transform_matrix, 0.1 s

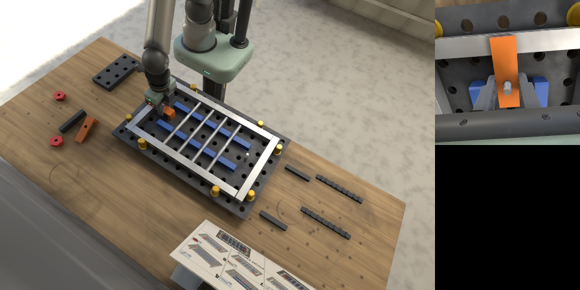R 443 130 72, 1 0 -100, -100 -1 -1, 30. Base. Camera 829 557 807, -44 -22 -87, -55 83 7
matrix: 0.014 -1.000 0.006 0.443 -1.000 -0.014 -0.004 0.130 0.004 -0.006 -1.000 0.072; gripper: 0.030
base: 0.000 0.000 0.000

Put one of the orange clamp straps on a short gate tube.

matrix: 0.014 -1.000 0.007 0.443 -1.000 -0.014 -0.004 0.130 0.004 -0.007 -1.000 0.071; gripper: 0.040
